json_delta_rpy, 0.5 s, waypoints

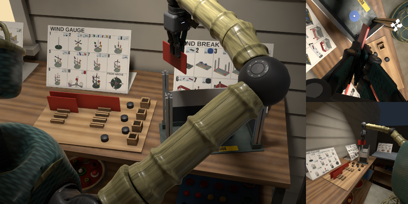R 730 -149 391, -1 1 -100, -88 47 1, 2. Base. Camera -322 -611 1040, 70 38 -61, 45 -89 -3

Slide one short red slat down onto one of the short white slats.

{"arm": {"position": {"x": 70.7, "y": -189.4, "z": -4.4}, "rotation": {"roll": -0.5, "pitch": -0.1, "yaw": -21.0}, "grip": 0.00}, "base": {"forward": 0.1, "left": 0.0, "turn_left": 0.0}}
